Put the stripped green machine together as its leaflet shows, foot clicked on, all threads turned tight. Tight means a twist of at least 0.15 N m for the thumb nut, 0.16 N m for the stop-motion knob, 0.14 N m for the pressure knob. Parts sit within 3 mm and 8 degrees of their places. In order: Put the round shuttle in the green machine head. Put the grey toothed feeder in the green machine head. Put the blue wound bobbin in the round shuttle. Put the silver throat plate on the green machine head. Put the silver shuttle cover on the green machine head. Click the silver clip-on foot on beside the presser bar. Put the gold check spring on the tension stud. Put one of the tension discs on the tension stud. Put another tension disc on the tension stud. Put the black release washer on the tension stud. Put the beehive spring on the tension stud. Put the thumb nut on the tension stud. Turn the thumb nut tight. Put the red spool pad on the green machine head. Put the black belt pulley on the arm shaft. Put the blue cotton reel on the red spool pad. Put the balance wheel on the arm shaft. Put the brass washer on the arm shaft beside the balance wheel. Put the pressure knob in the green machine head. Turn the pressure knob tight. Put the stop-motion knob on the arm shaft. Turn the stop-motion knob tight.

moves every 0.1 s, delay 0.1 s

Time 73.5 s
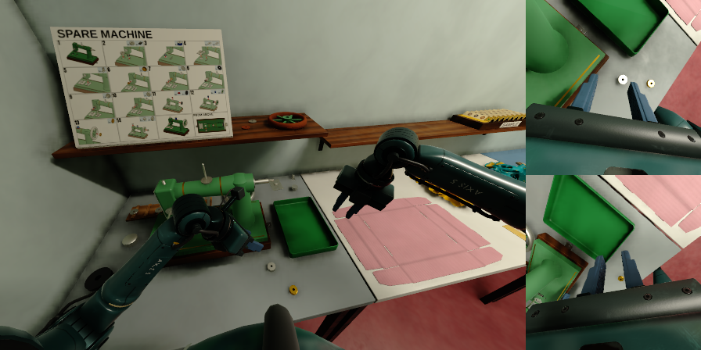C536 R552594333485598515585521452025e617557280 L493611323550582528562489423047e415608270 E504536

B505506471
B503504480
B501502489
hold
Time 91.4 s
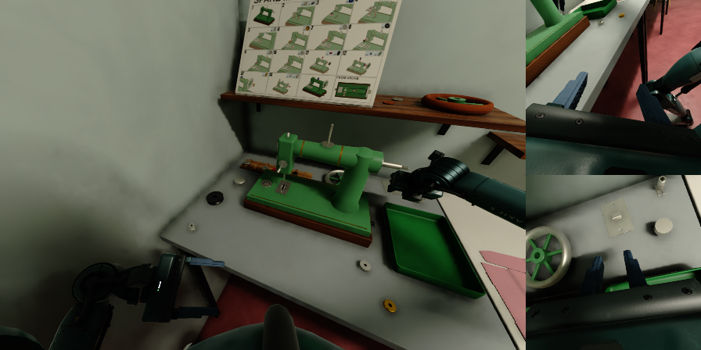C536 R614603367523576561591505460031e628557261 L476608293594533510493546412076e423616217 E504536

R524503538504499496500
R518506531503499497500
R512508523503499498500
R506506514502499498500
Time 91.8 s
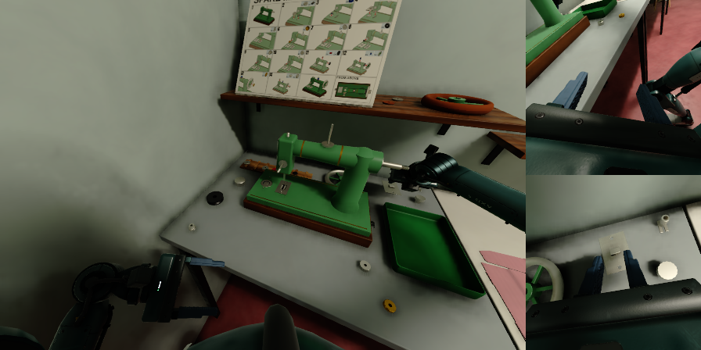C536 R623605380526572564592501461031e622560271 L476608293594533510493546412076e423616217 E504536

R502503506
hold
hold
R500505505500496501500
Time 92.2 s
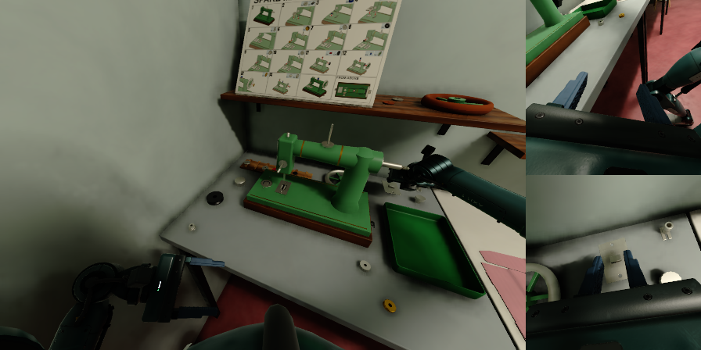C536 R625606383527571565592500462031e620561273 L476608293594533509493546412076e423616217 E504536

R502511508500492501500
R502514508500493501500
R502514506
R501512504
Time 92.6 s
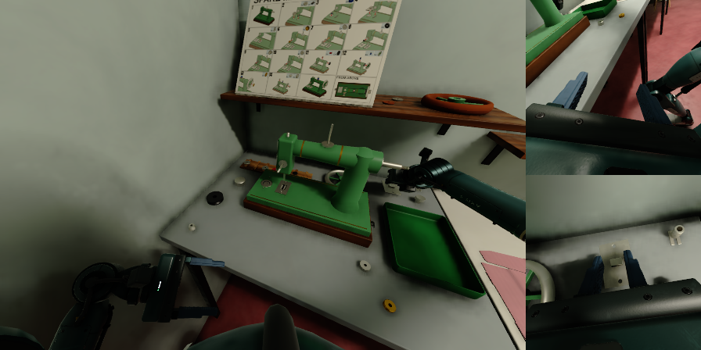C536 R626611386520571567595501470031e619562274 L476608293594533509493546412076e423616217 E504536

R501508503
R501504502
hold
hold
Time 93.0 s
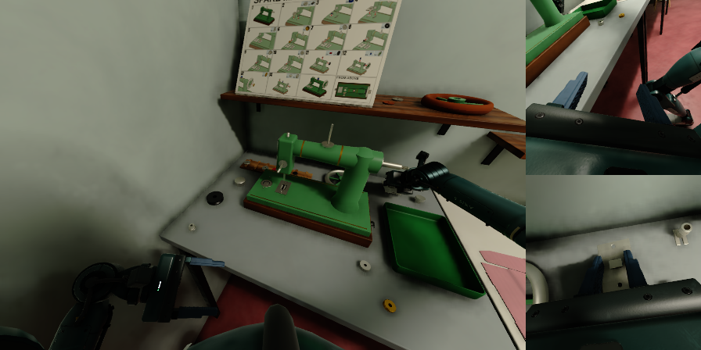C536 R626614387520571567595501470031e618564276 L476608293594533509493546412076e423616217 E504536

R500500500500500500477
hold
hold
hold
hold
